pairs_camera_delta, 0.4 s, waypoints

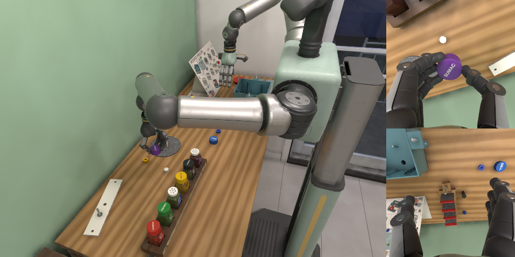R 190 -272 1324, 5 79 60, -37 58 -73, 126, tips 0 -75 145, 23 74 147, 0 74 147, -23 74 147. L -168 83 1080, 5 80 60, -76 42 -50, 40, tips 0 28 145, 23 -19 146, 0 -30 147, -23 -20 146. Base. Camera 859, -5 -80 -60

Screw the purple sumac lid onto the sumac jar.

R: position x=-1 y=-1 z=+0 rotation rx=+0.1 ry=-0.1 rz=+0.0 | L: position x=+72 y=-15 z=-4 rotation rx=-2.7 ry=-33.4 rz=-25.7 grip=-15 thumb thumb_x=+0 thumb_y=-12 thumb_z=-3 index index_x=+0 index_y=+2 index_z=+0 middle middle_x=+0 middle_y=+12 middle_z=-3 ring ring_x=+0 ring_y=+3 ring_z=-1 | base forward=+0 left=+0 turn_left=+0.0
